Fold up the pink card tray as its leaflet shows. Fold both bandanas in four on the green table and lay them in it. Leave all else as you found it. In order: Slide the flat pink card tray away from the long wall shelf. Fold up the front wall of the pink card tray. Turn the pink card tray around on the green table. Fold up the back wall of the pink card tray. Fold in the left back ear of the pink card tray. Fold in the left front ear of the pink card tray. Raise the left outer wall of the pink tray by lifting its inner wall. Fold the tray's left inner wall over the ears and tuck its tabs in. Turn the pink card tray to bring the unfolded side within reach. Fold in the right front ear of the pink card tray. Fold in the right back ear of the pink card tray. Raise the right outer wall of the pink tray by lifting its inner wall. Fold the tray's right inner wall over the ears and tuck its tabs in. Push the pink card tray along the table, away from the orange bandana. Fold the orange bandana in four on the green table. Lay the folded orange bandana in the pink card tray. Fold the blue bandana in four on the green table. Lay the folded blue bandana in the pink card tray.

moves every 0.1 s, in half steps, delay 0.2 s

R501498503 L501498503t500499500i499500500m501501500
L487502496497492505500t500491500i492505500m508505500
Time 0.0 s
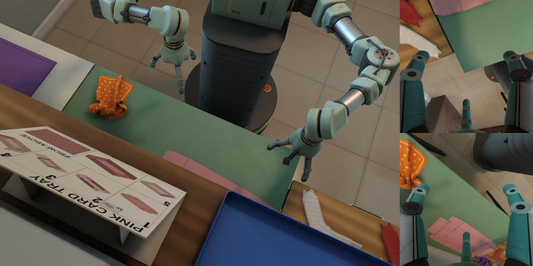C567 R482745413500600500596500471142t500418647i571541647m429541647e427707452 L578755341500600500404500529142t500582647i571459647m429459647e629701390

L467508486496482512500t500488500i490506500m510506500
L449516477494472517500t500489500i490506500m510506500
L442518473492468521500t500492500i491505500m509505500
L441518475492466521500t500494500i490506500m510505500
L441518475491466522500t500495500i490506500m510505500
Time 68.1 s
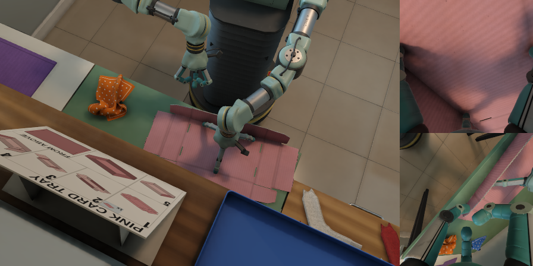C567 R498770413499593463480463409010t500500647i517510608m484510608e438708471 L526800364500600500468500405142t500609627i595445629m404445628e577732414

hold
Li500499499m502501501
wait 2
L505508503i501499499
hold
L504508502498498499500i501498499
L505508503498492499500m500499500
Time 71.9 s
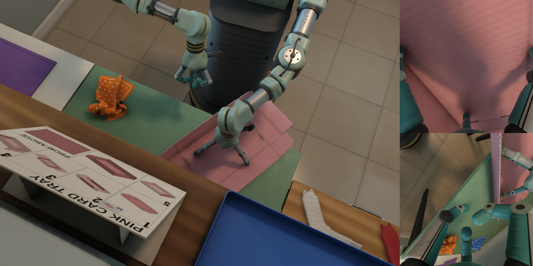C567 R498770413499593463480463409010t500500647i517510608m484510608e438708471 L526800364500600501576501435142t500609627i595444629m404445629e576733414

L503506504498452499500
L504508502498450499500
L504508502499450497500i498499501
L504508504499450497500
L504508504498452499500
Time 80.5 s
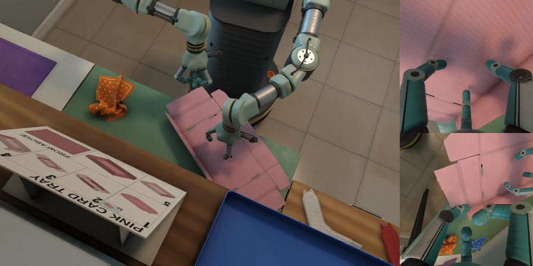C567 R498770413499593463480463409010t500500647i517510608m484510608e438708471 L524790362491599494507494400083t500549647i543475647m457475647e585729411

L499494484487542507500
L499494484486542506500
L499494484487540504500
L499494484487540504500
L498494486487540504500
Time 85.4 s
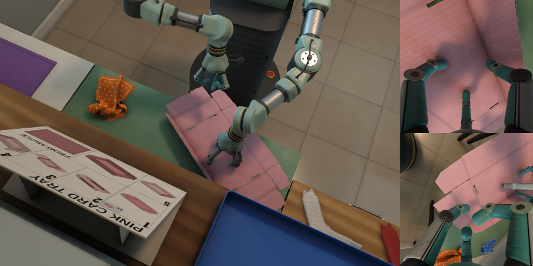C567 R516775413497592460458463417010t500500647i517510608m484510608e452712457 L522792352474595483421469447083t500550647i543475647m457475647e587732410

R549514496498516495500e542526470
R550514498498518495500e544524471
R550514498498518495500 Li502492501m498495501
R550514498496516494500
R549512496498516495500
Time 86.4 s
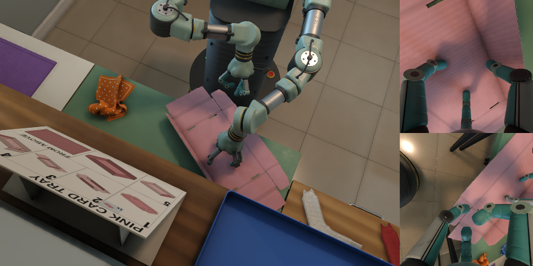C567 R539782412494591458435465433010t500500647i517510608m484510608e474720445 L522792352474595483421469447083t500550647i543475646m457475647e587732410

R531536482e533514488
R529536483e532508489
R521540484e529516492
R514542485e518528496
R504544484e507534499
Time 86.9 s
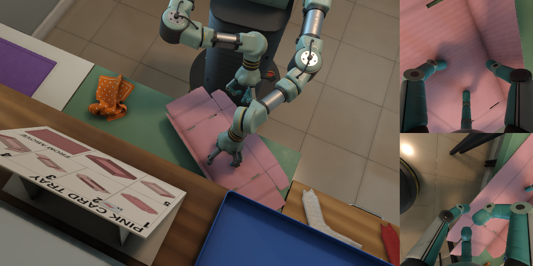C567 R546791408495590458434465433010t500500647i517510608m484510608e481724442 L522792352474595483421469447083t500550647i543475646m457475647e587732410

R492542485e502524501
R478534482e489510504
R469522478e479502505
R461512476 Lm497494501
R459504475
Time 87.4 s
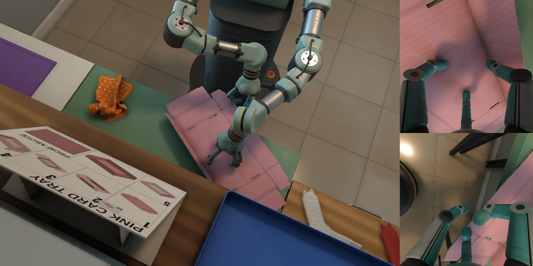C567 R547800405495590458434465433010t500500647i517510608m484510608e483729442 L522792352474595483421469447083t500550647i543475646m457475647e587732410

R469502482m499500502
R483502489
Lm497493500
Rm498500503
Li504490501
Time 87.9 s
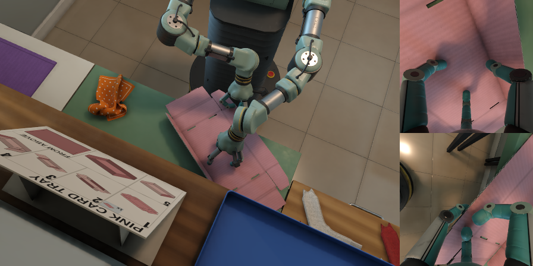C567 R540801400495590458434465433009t500500647i517510608m485509607e478728443 L522792352474595483421469447083t500550647i543475646m457475647e588732410

Lm497493501
R496496500m498501503
R496490500501498498500
R496482500m498501503
R499476502m500500501
R499474502t500502499m501500499
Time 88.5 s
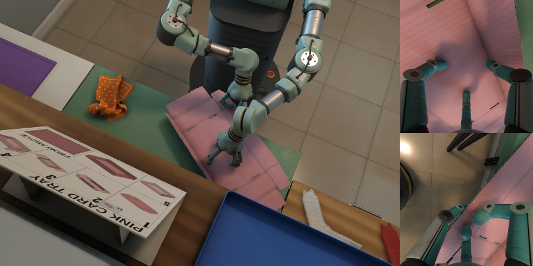C567 R539801400495591458434465433010t500499647i517510608m483510609e478728443 L522792352474595483421469447083t500550647i543475646m457475646e588732410

R498474499m501500498
R496474498
R496472496t500504498
R496472496t500505497 Li505491502m497494502
R496470496t500507497
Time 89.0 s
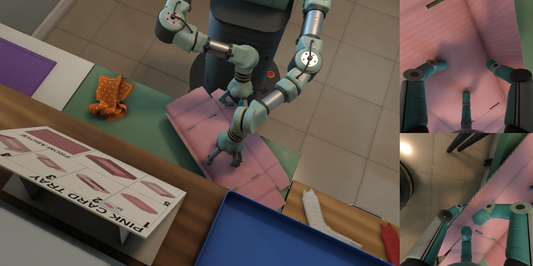C567 R539796400495591458434465433012t500497648i517510608m483510609e477725444 L522792352474595483421469447084t500550647i543475646m456475646e588732410

R493472496
R492472494t500508496 Li505491501
R488474492t500510495
R487476491
R485474490t500512494 Lm497493501
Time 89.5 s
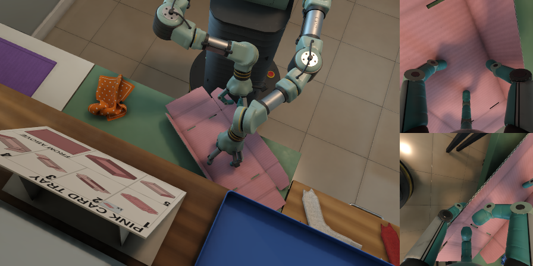C567 R538791399495591458434465433013t500495649i517510608m483510608e475721444 L522792352474595483421469447083t500550647i543475647m457475647e588732410

R485472490t500513493 Li506491501
R481476488
R479482487t500514492
R475488483t500515492
R473490482t500515491
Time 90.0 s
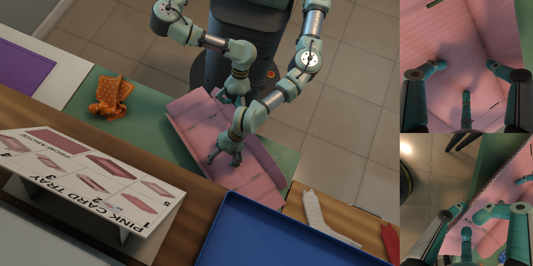C567 R535786398496591458435466433013t500495650i517510608m483510608e473718445 L522792352474595483421469447083t500550647i543475647m457475647e588732410

R470494480t500515490
R470496480t500515490
R470502480t500514491
R471506483
R472510484t500510493 Li506491500
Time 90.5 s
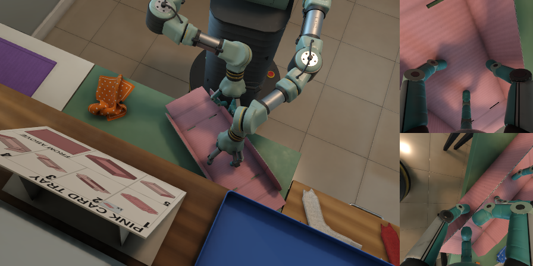C567 R530785394496591458435466432010t500501646i517510608m483510608e470717447 L522792352474595483421469447083t500550647i543475647m457475647e588732410

R473512487 Lm496493500
R477516488t500506496
R479518489
R482518491502502501500t500503498 Li506490501
R484516492
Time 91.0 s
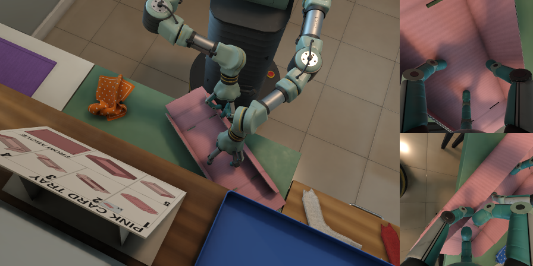C567 R525786391496590458435466433015t500508641i517510608m483510608e467719448 L522792352474595483421469447083t500550647i543475646m457475646e588732410

R487514494t500501499
Rt500500501 Lm496492501
Rt500498502
Rt500497502
Rt500496503
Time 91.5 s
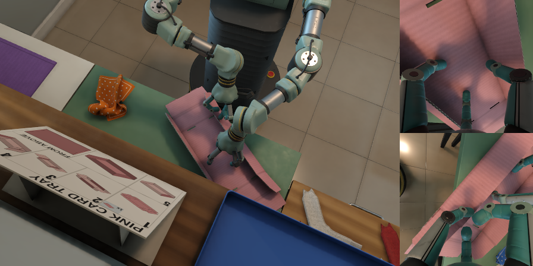C567 R524787390496591458434466433016t500508641i517510608m483510608e466719448 L522792352474595483421469447083t500550647i544475646m457475646e587733410

Rt500495504 Li506490502m495492502
Rt500493505
R494510499t500492506
R498500504t500491506
R506492510504502502500t500490506
R520492519t500489507 Li506490501
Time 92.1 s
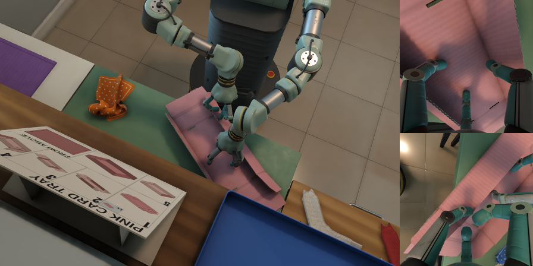C567 R523787390496590457434465433014t500506642i517510608m483510608e466719448 L522792352474595483421469447083t500550647i544475647m457475647e587733410

R530498524t500491505e515502492 Lm494492501
R533504528
R533506528
R531506531t500501500
R529504532t500502499 Lm494492500
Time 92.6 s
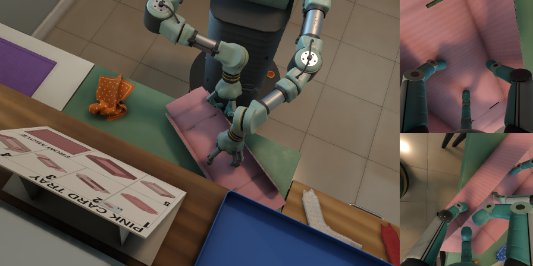C567 R527785393495591458434465433014t500494650i517510608m483510608e469717447 L521792352474595483421469447083t500550647i543475647m457475647e587732410

R524502532500496500500t500504498
R521502530501492503500t500505497
R509504527502482505500t500505497
R499504524504472506500
R489502521505466507500
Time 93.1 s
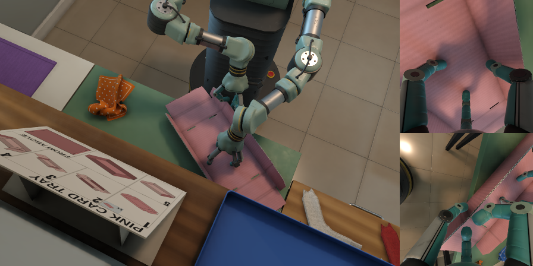C567 R533786400495591458436465432012t500497649i517510608m483510608e471717446 L521792352474595483421469447084t500550647i543475647m457475647e587732410

R487500521504464509500 Lm494492501
R487500521503462508500
R490502520503462508500
R489502521504462509500 Li506491500m493493500
R488502519504464509500
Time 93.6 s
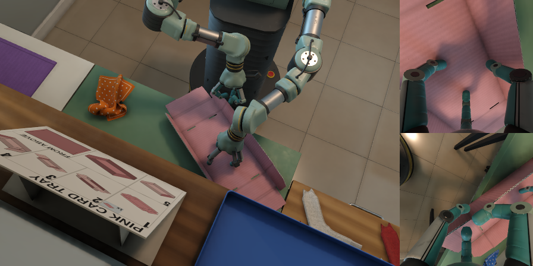C567 R532786406501592460460464416010t500500647i517510608m483510608e466714449 L521792352474595483421469447084t500550647i543475647m457475647e587732410

R487502521504464509500
R487502518503464508500 Li507491501
R486502520504464509500
R487502518504462509500 Lm494492501
R485502517504462506500
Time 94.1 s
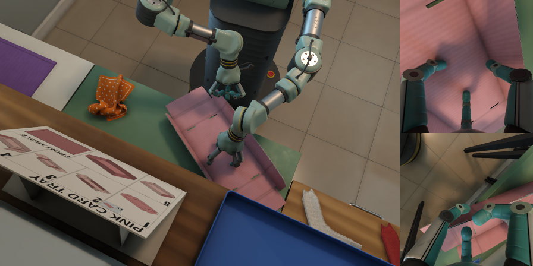C567 R529787410505593463486464408010t500500647i517510608m483510608e462712451 L521792352474595483421469447084t500550647i543475646m456475646e587732410

R485502517504464506500e477500515
R484502519503464508500 Lm494492502
R487502518503464508500
R485502517503462508500
R486502515503464508500
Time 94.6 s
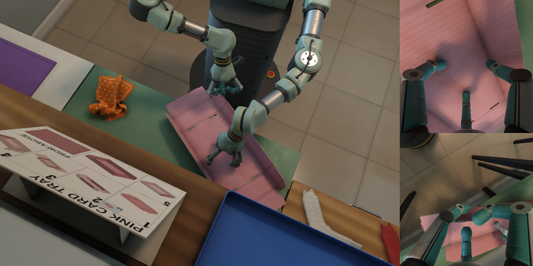C567 R526788415509594467515466407010t500500647i517510608m483510608e457711454 L521792352474595483421469447084t500550647i543475646m457475646e588732410

R490502511504476506500
Lm493492501
hold
Li507492502
hold
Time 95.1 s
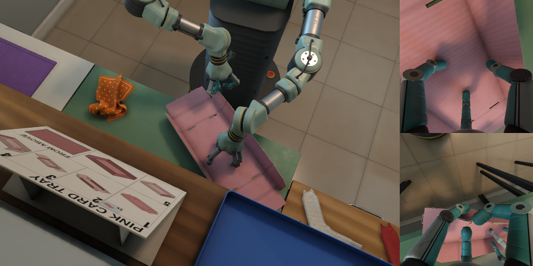C567 R523788418511595471537469412010t500500647i517510608m483510608e454709457 L521792352474595483421469447083t500550647i543475646m457475647e588732410

Lm492492501
hold
R501500498
R501502498
hold
hold
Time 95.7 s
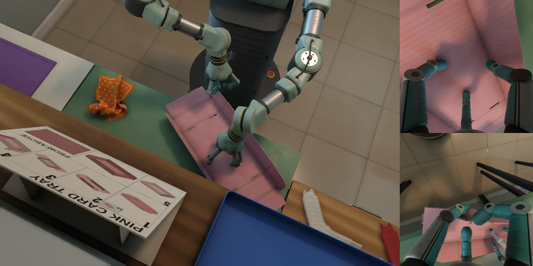C567 R523788418511595472537469412010t500500647i517510608m483510608e455709457 L522792352474595483421469447083t500550647i543475647m457475647e587732410

Li508491501
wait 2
R486496493
R473492487499498497500
R463490479 Li508491500m492492500
R466490478
R468490475
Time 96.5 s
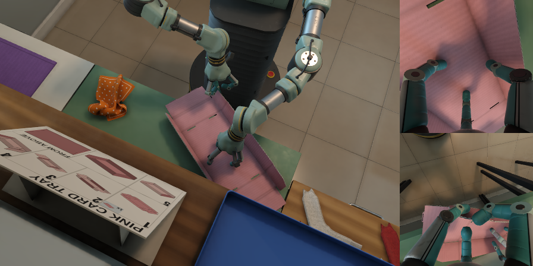C567 R520788416512595471538469413010t500500647i517510608m483510608e451709459 L522792352474595483421469447083t500550647i543475647m457475647e587732410

R471492472
R473492469
R478492464
R483492462502504501500
R489492459500508500500
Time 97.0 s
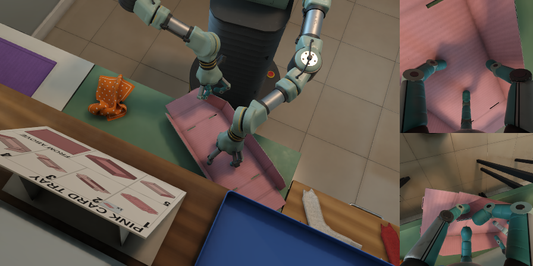C567 R514786411513595471538469413010t500500647i517510608m483510608e449708461 L521792352474595483421469447083t500550647i543475646m457475646e587732410

R496492460500510500500
R500494460500510500500
R505496458501508498500 Li508492501
R510496458501508498500 Lm491492501
R515498461501508498500
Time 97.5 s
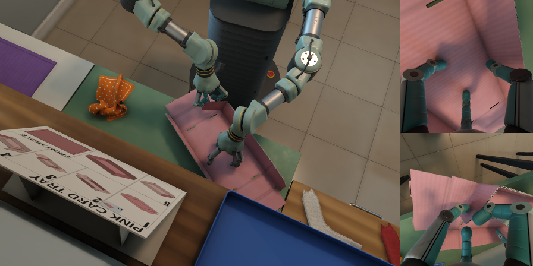C567 R511785402511595471533469411010t500500647i517510608m483510608e451708459 L521792352474595483421469447084t500550647i543475646m457475646e587732410

R521498463500508500500
R526500466500508500500
R530500468500508500500
R530502472501508498500 Li508492502
R530502479499508497500t500501499
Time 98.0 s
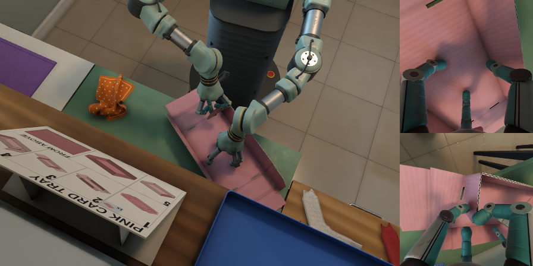C567 R515784393510595471527469409010t500500647i517510608m483510608e458709454 L521792352474595483421469447083t500550647i543475646m457475646e588732410

R530502484
R529502488500506500500 Lm491492501
R520502492
R509500496500502500500t500501500
Li509491501
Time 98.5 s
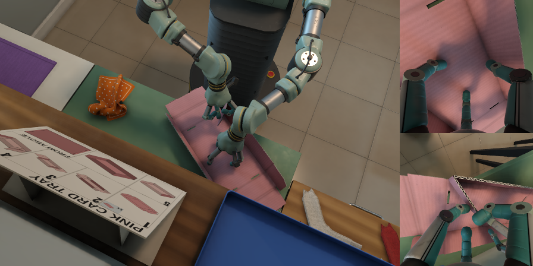C567 R521785389510595471522469407010t500500646i517510608m483510608e464710450 L522792352474595483421469447083t500550647i543475647m457475646e588732410

R500500500
hold
Li510491501
hold
R497498501t500499500 Lm492492501
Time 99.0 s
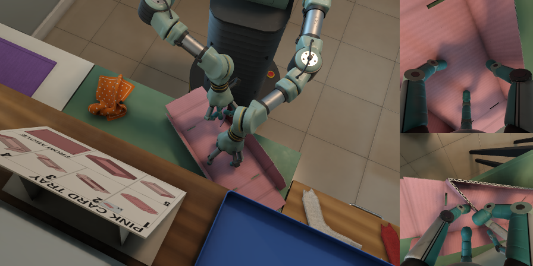C567 R522785388510595470521469407011t500501646i517510608m483510608e465710450 L522792352474595483421469447083t500550647i543475647m456475647e588732410

R480494504499492502500
R462486508498482504500t500499501
R450482511499476506500
R446482513500478504500 Li510491500
R445480511
R446476509500502500500 Li510491500
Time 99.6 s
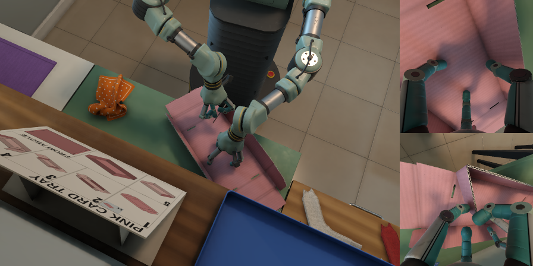C567 R516783390510595471531469410010t500500647i517510608m483510608e461709452 L522792352474595483421469447083t500550647i543475647m457475647e588732410

R449474508500512500500
R451474509501516498500 Lm491492501
R448478505501518498500
R448482501502518496500
R447490494502518496500
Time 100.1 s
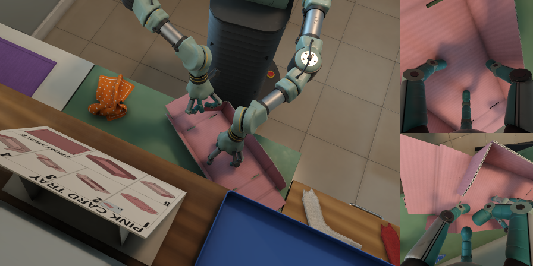C567 R503778392510595470528469409010t500500647i517510608m483510608e452705459 L521792352474595483421469447083t500550647i543475646m457475647e588732410

R445494488501520498500
R445496486501520498500
R444498487501518498500
R444498487501518498500
R445498488501518498500 Lm490492501
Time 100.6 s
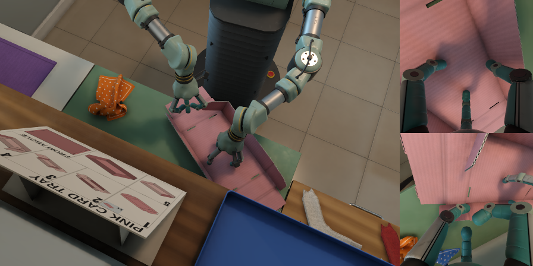C567 R491776390507595470513469406010t500500647i517510608m483510608e447705463 L521792352474595483421469447083t500550647i544475646m457475647e588732410

R445498486501520498500
R445498484501518498500
R450506484501514498500 Li510491501
R454516484501510498500
R461528485
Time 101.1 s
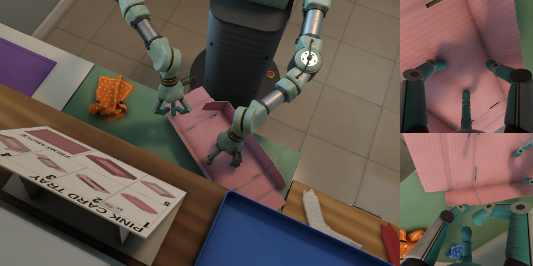C567 R477776387505595470499470405010t500500647i517510608m483510608e444706466 L521792352474595483421469447083t500550647i544475646m457475647e588732410

R467536486 Lm489492500
R482546491
R495550497
R503536499
Li509492501
